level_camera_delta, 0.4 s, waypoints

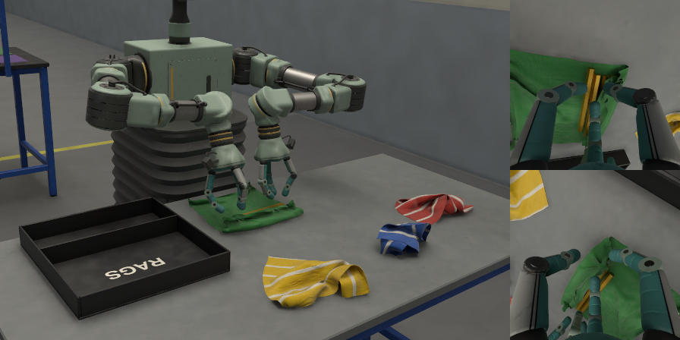R -29 588 1363, 23 93 -30, -55 37 74, 49, tips 0 -33 147, 28 16 146, -28 16 146. L 81 603 1495, 16 98 -15, 97 -18 -16, 28, tips 0 22 147, 19 -11 146, -19 -11 146. Base. Camera 655, 1 34 94, 100 -4 0

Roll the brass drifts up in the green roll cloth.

R500499499500500500501t500501500i500500500m501500500 L509494481501538488511t500505500i504497500m495497500 B500500500
